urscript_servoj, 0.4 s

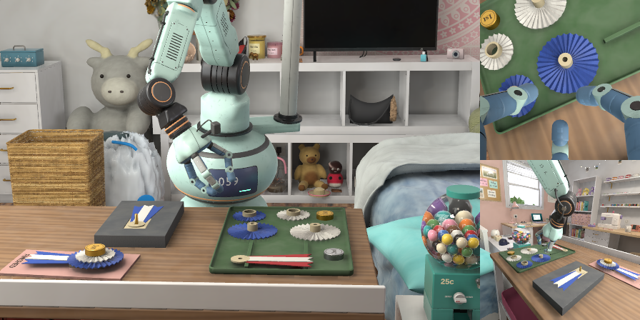R joints 31 32 102 52 55 7, 470 -128 109, 25 52 -82, 31 -84 -44, 41, tips 0 -33 146, 23 13 145, -22 13 146. Torso joints 241. Camera 2227 -486 599, -95 22 -23, 23 97 -2
servoj([0.5397, 0.5623, 1.7868, 0.9074, 0.9546, 0.1187])
rq_move(181)
set_thumb([0.000, -0.033, 0.146])
set_index([0.023, 0.013, 0.145])
set_middle([-0.022, 0.013, 0.146])
set_torso([0.241])

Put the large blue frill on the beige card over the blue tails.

servoj([0.4971, 0.5533, 1.8253, 0.9719, 0.8946, 0.3650])
rq_move(192)
set_thumb([0.000, -0.028, 0.145])
set_index([0.019, 0.011, 0.144])
set_middle([-0.020, 0.011, 0.145])
